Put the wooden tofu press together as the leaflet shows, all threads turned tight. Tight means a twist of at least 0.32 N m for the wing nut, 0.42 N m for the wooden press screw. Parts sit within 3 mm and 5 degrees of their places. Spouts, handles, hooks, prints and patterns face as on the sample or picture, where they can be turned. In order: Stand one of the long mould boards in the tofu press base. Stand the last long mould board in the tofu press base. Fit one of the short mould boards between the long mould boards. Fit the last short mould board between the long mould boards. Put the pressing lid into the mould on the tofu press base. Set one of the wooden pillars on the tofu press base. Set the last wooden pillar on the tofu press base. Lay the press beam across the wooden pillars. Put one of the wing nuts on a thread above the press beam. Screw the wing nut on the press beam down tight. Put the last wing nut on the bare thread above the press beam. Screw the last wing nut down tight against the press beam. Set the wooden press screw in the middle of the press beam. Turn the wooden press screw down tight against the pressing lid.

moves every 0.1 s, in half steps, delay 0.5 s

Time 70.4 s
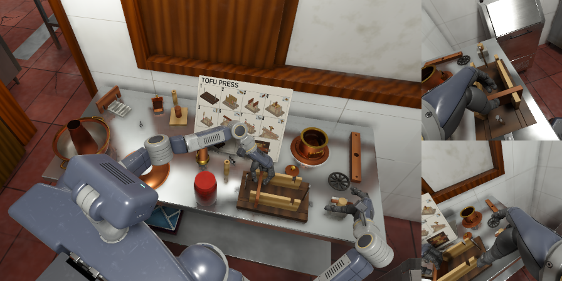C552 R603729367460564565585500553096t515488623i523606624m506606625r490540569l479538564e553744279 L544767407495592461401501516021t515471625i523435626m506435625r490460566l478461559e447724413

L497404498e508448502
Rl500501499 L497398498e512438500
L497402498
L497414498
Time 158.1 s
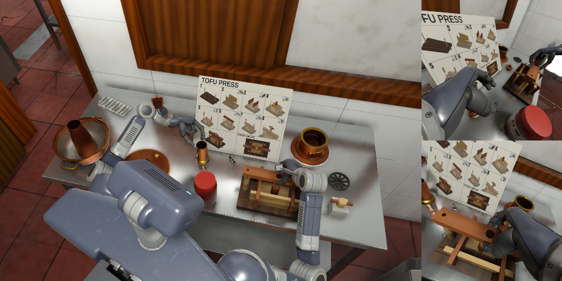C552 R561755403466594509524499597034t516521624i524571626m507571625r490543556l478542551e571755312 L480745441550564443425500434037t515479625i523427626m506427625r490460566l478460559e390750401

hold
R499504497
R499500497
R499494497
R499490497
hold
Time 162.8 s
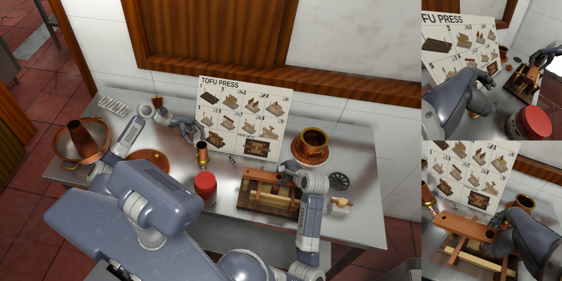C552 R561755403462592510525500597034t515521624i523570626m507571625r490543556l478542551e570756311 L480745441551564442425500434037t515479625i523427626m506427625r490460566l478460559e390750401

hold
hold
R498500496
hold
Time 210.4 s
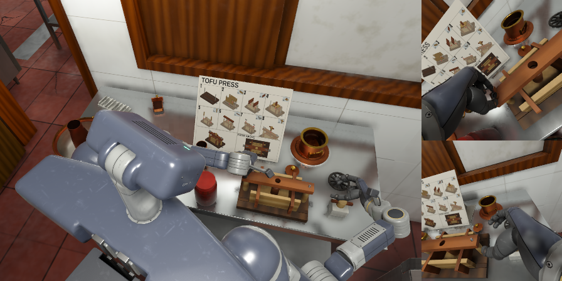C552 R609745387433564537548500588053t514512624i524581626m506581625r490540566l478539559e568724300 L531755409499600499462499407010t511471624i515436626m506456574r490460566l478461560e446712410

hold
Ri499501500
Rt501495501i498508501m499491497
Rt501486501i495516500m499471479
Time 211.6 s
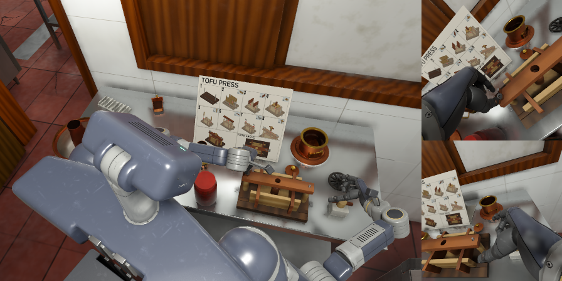C552 R608745386433564537548500588067t515492624i517603625m506545586r490540566l478539559e568724300 L531750409499600500462500408005t515468625i516439625m506456574r490460566l478461560e447711411

R469502519497504494500t500517502i500488502 L482482508498502496500
R445506533493506489500t500514501i500488501 L463484516493504492500
R429508545491508483500t500509500i500488500 L445490524492508486500e418514511
R418510552489508482500t500509500i500489500 L431494532488510484500e392520503
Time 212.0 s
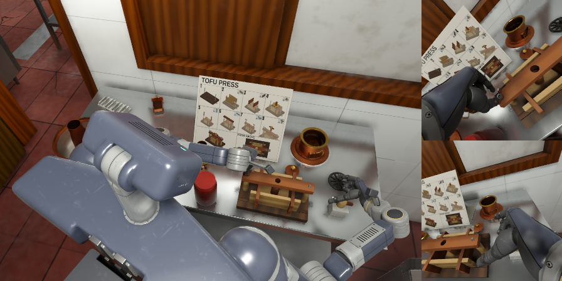C552 R608745386433564537548500588072t515488623i516606624m506544575r490540566l478539559e568724300 L531750409499600500462500408005t515468625i516439625m506456574r490460566l478461560e447711411

R414512555488508481500t500511500i500488500 L424496537485512482500e378524488
R413512556488508481500t500510500i500489500 L418498539484512479500e371526473
R416512556488510481500t500509500i500489500 L417498540485512478500e372524457
R416512556488510481500t500508500i500488500 L417498540485512478500e380518448
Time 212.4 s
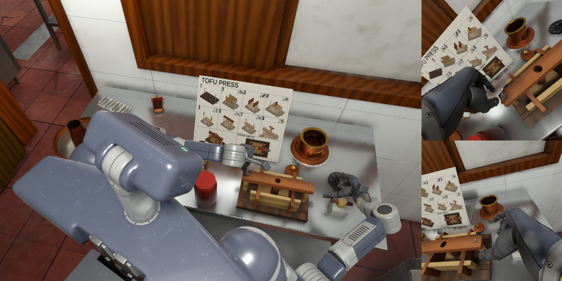C552 R602746390437568537551500586051t515503625i516594626m506544574r490540566l478539559e563728300 L527747411503600498461499408005t515468625i516439625m506456574r490460566l478461560e441711412

R417514554488510481500t500509500i500488500 L417498540485512478500e395510442
R417516554487510483500t500510500i499494500 L416500542484512479500
R418516555487510483500t500505499i500496499 L416500542484512479500
R419522553487510483500i500497499 L416500542484514479500
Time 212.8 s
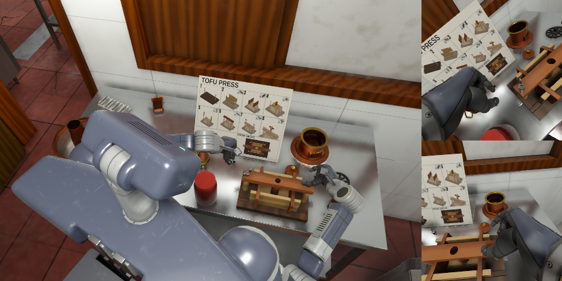C552 R583750404451581533557500582030t515516625i516578626m506544574r490540566l478539559e554735302 L510746420518597485451496413005t515468625i516439625m506456574r490460566l478461560e408718407

R420530551487510483500t500505498i500493498m500500499r500500499 L417498540484514479500
R422536548487510483500t500502500i500499500m500500501r500500501e493484561 L420498540484512479500
R423542546487508483500t500502500i500499500m500499500r500501500e492480567 L421500538485514478500
R428546546487508483500t501506499i501495499m500500498r500501498l501500498e484476573 L424500537487514479500
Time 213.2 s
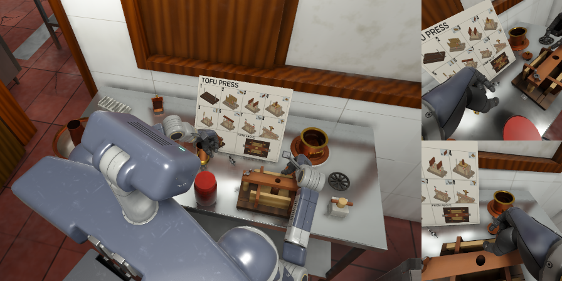C552 R565754416465589528563500578013t515527625i515566626m506544574r490540566l478539559e551735309 L493746428531591472443495418005t515468625i516439625m506456574r490460566l478461560e387720394

R430550546486510485500t500501500i499500500m500501500r499500500l501500500e474472582 L427498535486512480500
R430552546486510485500t499498501i499503501m500500501r500499501 L437498531487512483500
R430552546486510485500 L446498527490510485500
R433550545485508487500l500500501 L458498517493508489500
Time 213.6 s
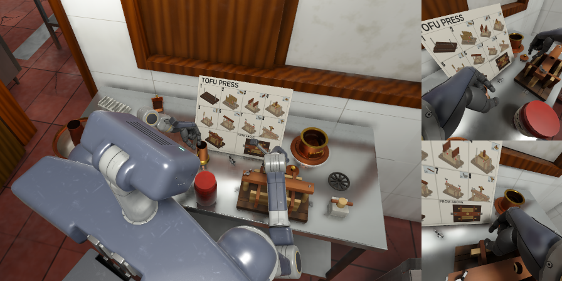C552 R550760426476595521567500574007t515530624i516561624m506544574r490540565l478539559e550733319 L477746436541582460436495424005t515468625i516439625m506456574r490460566l478461560e381720387

R441548540486508488500 L469500510495506493500
R455536527490506490500 L485500505498504496500
R473522515494504494500
R491510504
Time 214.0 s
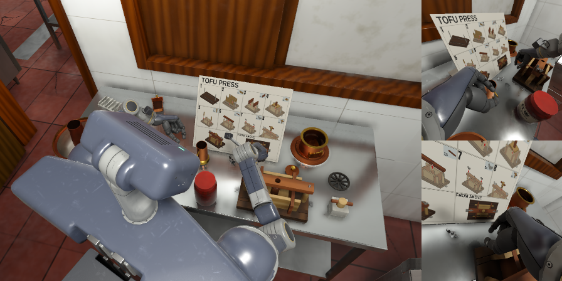C552 R534771436489599511572500569006t515532624i515562625m506544574r490540565l479539559e544727336 L461745444548570448428498430005t515468625i516439625m506456574r490460566l478461560e380719386

hold
R501500494500500500500
R500498496 L500498496
R499500497
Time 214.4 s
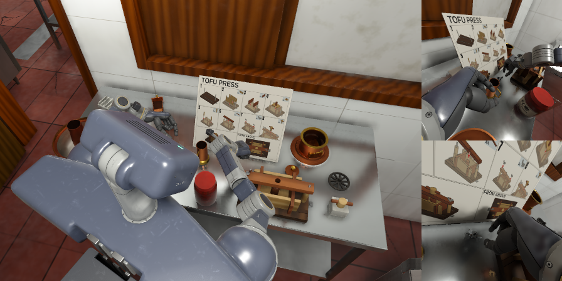C552 R522782445499600501576500565009t515530625i515563625m506543574r490540566l479539560e529718353 L454745448551565443425500434005t515468625i516439625m506456574r490460566l478461560e381718388

R501506498
R502514497
R503520495
R501522494
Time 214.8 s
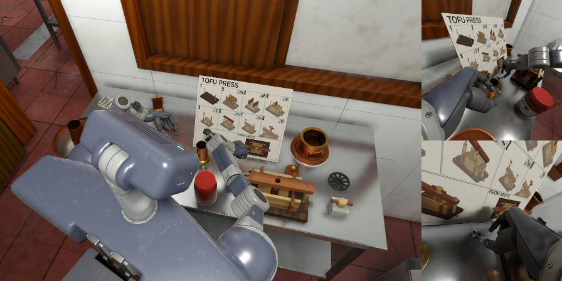C552 R520783446500600500577500564009t515530625i515563625m506543574r490540566l479539560e526717355 L455745447550565443425500434005t515468625i516439625m506456574r490460566l478461560e381718388

R500520496
R502516497
hold
hold
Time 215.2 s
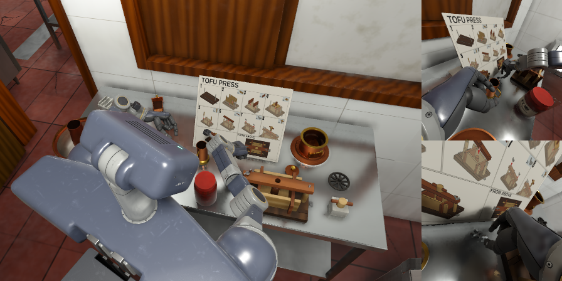C552 R520786446500600500577500564009t515530625i515563625m506543574r490540566l479539560e525717355 L454745447550565443425500434005t515468625i516439625m506456574r490460566l478461560e381718388

hold
hold
hold
hold
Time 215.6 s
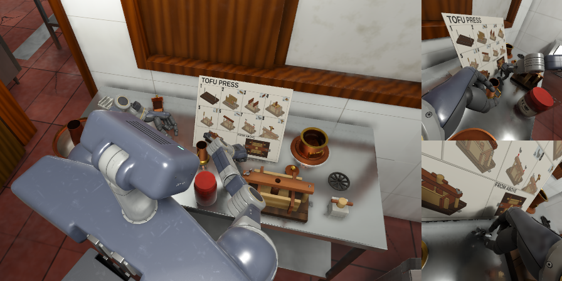C552 R520790446500600500577500564009t515530625i515563625m506543574r490540566l479539560e523717355 L454745447550565443425500434005t515468625i516439625m506456574r490460566l478461560e381718388

R503500495
hold
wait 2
Rt500506500i500495500
hold
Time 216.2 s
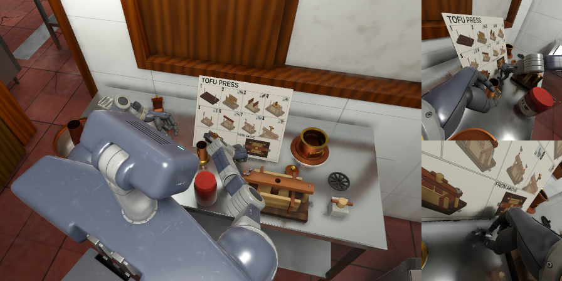C552 R521790446500600500577500564009t515530625i515563625m506543574r490540566l479539560e523717355 L454745447550565443425500434005t515468625i516439625m506456574r490460566l478461560e381718388

Rt500506500i500495500
Rt500506500i500495500
Rt500505500i501495500
Rt500506500i501494500
Rt500502499i500497499
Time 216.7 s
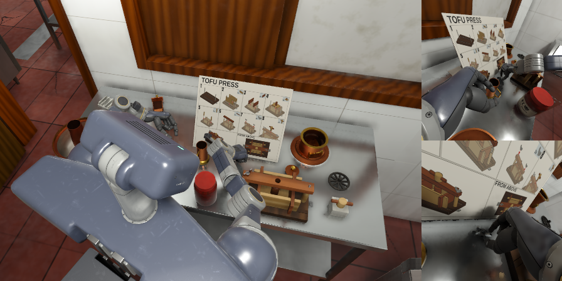C552 R521790446500600500577500564003t515534625i516560626m506543574r490540566l479539560e523717355 L454745447550565443425500434005t515468625i516439625m506456574r490460566l478461560e381718388

R500498496t501506497i501494497m500500499r500501499l500500499
Rt502510496i502490495m500500497r500500497l500500497
R500498496500502500500t502513495i502490495l501500497
Rm500500497r500500497
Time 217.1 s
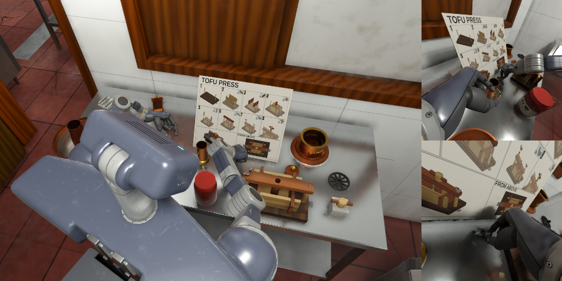C552 R521790446500600500577500564000t515539625i516556626m506543574r490540566l479539560e523717355 L454745447550565443425500434005t515468625i516439625m506456574r490460566l478461560e381718388

Rt501511496m500500497r500500497l501501498
R502490497i502489496m500500497r500500497l500500498
R503474495m500500497r500500497l500500498
R507454492m500500497r500500497l500500498
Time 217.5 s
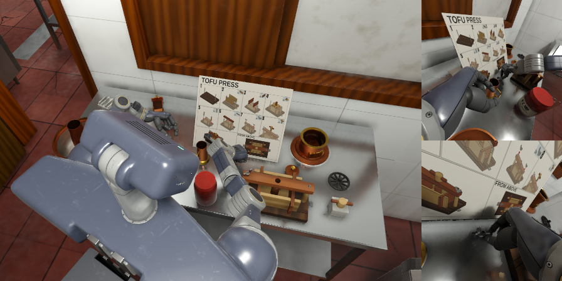C552 R521790446500600500577500564000t515540624i517554625m506543572r490540564l479539558e523717355 L454745447550565443425500434005t515468625i516439625m506456574r490460566l478461560e381718388

R514432487
R526420478m500500497r500501498l500501498e552506481
R542416466501500498500e561508473
R556424454
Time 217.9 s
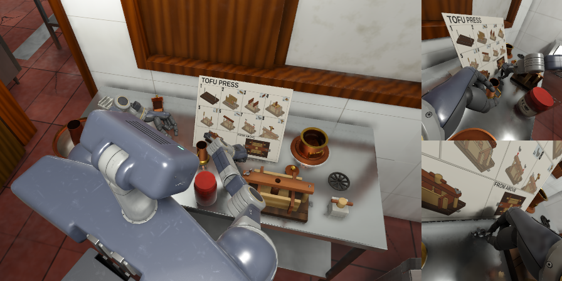C552 R521789446500600500577500564000t515540624i517554625m506543569r490540561l479540555e523717355 L454745447550565443425500434005t515468625i516439625m506456574r490460566l478461560e381718388

R567436446501502498500t502510497m500501498r499501499l500501499
R575448441
R578460439501500498500
R581468438501500498500m500501499r500501499e544520440
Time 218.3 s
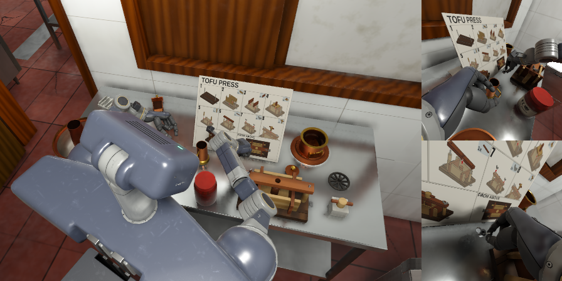C552 R525774443500600500577499564000t515540624i517554625m506544565r491540558l479540553e532719352 L454745447550565443425500434005t515468625i516439625m506456574r490460566l478461560e381718388

R584474437501502498500e539518439
R585478436501502498500e531518437
R585480436501502498500e524516438
R585480436501502498500e518514439
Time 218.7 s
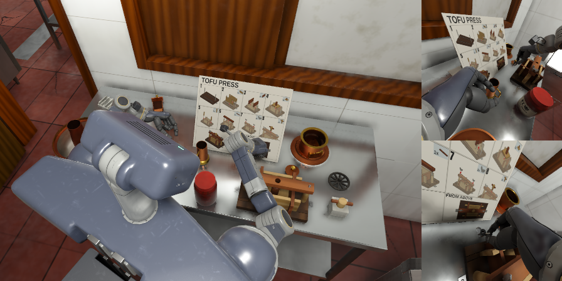C552 R540761431502600502578498563000t515540624i517554625m506545563r490541557l478542552e544723341 L454745447550565443425500434005t515468625i516439625m506456574r490460566l478461560e381718388

R583480435502502497500e515514442
R583480435e511512444
R585480436501500498500e509508448
R583480439501502498500e509504452
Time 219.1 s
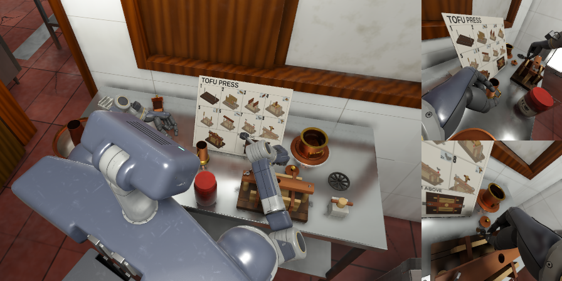C552 R559755418503600503578496562000t515540624i517554625m506545562r490542556l478542551e553728327 L454745447550565443425500434005t515468625i516439625m506456574r490460566l478461560e381718388

R575484441501502498500e508504458
R558496455e503504467
R533512475501500498500
R513516489
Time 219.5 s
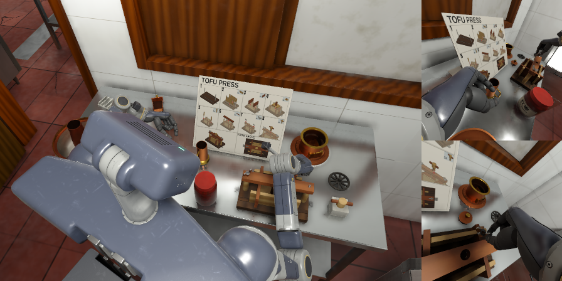C552 R580750403505600504579493561000t515540624i517554625m506545562r490542556l478542551e556732311 L454745447550565443425500434005t515468625i516439625m506456574r490460566l478461560e381718388

R502510497
R499502497
hold
hold
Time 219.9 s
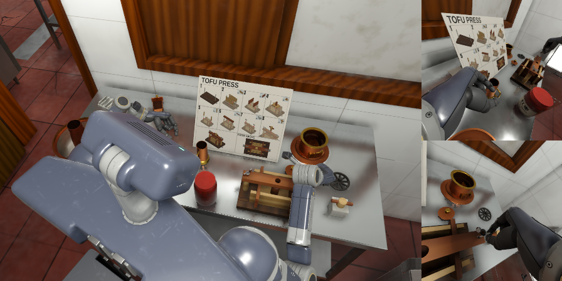C552 R592750394506600505579492561000t515540624i517554625m506545562r490542556l478542551e556733303 L455745447550565443425500434005t515468625i516439625m506456574r490460566l478461560e381718388

R499504497499502497500
R499510497t503510497r500501499
R499510497499500497500
R499508497
R499508497
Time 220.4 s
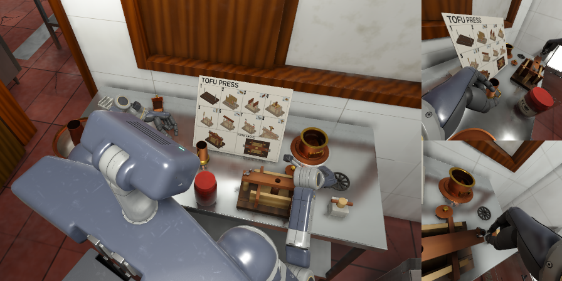C552 R593751393507600505579492561000t515540624i517554625m506545562r490542556l478542551e556733303 L454745447550565443425500434005t515468625i516439625m506456574r490460566l478461560e381718388

R499508497
R499508497
R499506497
hold
